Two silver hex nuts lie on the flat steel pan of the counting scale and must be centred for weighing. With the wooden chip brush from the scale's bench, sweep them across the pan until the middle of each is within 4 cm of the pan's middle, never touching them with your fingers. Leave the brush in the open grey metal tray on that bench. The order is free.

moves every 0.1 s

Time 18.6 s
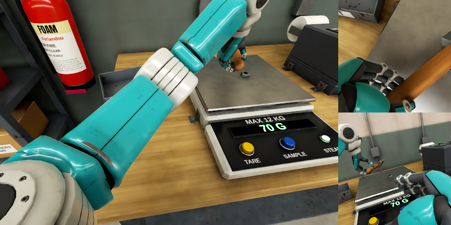C543 R557535263427533559555477580063t510492581i514569582m503570583r492570580l481569568e569565188 L540542346567571521574437476018t509484582i514456583m503456583r493457581l481458572e496533304 E546542

L473499512506507518500
L474499512506507517500t499486496m500503499
L474498512507507517500
L474498512507507517500
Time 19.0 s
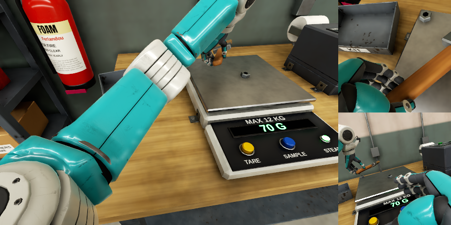C543 R557535263427533559555477580063t510492581i514569582m503570583r492570580l481569568e569565188 L529542352549584522584461463018t509484582i514456583m503456583r493457581l481458572e493530306 E546542

L474499512506507517500
L474499512506506517500
L474499512506506518500
L474499512506507518500
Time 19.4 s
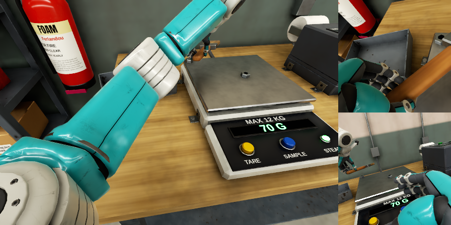C543 R557535263427533559555477580063t510492581i514569582m503570583r492570580l481569568e569565188 L518542358528592526587487453018t509484582i514456583m503456583r493457581l481458572e489530307 E546542

L474499512506507517500
L475499512506507517500
L475500512506507517500
L474500512506507517500
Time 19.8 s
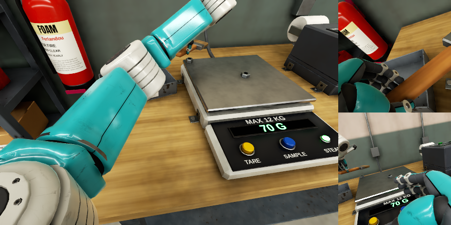C543 R557535263427533559555477580063t510492581i514569582m503570583r492570580l481569568e569565188 L508542363510595531583509444018t509484582i514456583m503456583r493457581l481458572e483531309 E546542

L474499512507506517500
L475499511507506517500t500485496l500501500e483501502
L475500511506507517500
L475500511505507517500
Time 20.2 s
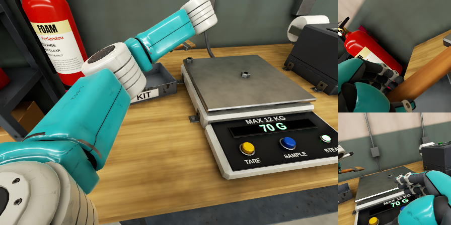C543 R557535263427533559555477580063t510492581i514569582m503570583r492570580l481569568e569564188 L496542370487591540569537438018t509484582i514456583m503456583r493457581l481458572e475532310 E546542

L477499510505506516500
L483499507505504511500
L489499504503503507500
hold
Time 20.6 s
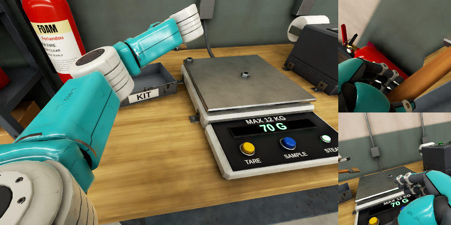C543 R557535263427533559555477580063t510492581i514569582m503570583r492570580l481569568e569564188 L489542373476586546559550437018t509484582i514456583m503456583r493456581l481458572e470534310 E546542

L498499499
L499499498501500500500
hold
L500499498
L500500498
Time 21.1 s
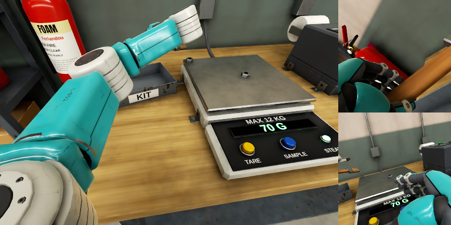C543 R557535263427533559555477580063t510492581i514569582m503570583r492570580l481569568e569564188 L489542373476585546559551437018t509484582i514456583m503456583r493456581l481458572e470534310 E546542

L500503497499499499500
L501507496499497497500t501485496i499507498r499501500
L503513495498494495500
L505519493497493493500
